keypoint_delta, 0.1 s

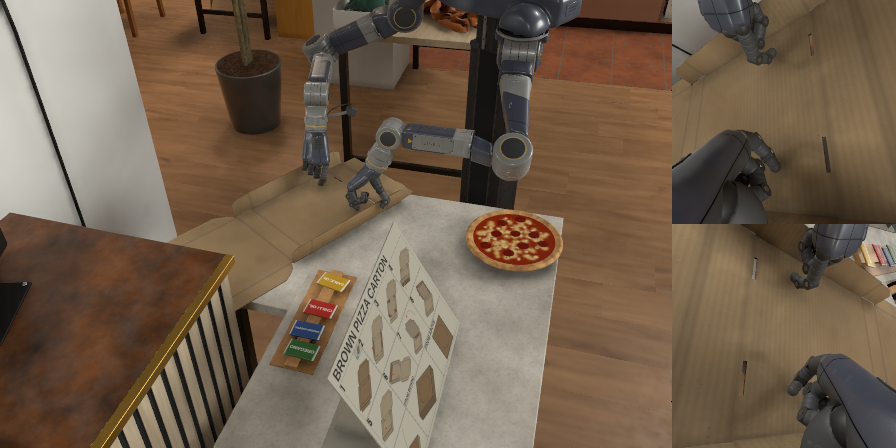R -112 1100 1640, -19 95 24, 13 26 -96, 41, tips 12 8 114, 15 85 115, 6 44 74, -10 40 66, -21 39 59. L 33 1101 1464, 20 95 -24, 91 -27 -31, 41, tips 13 -8 114, 15 -85 116, 6 -44 74, -10 -41 66, -21 -39 60. Base. Camera 1121, -3 62 79, 100 5 0

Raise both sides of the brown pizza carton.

R500489498513510474503496505t502505499i501498499m500500500r500500500l500500500 L497489501490507514495499505t503495499i500500499m500500500r500500500l500500500 B500500500
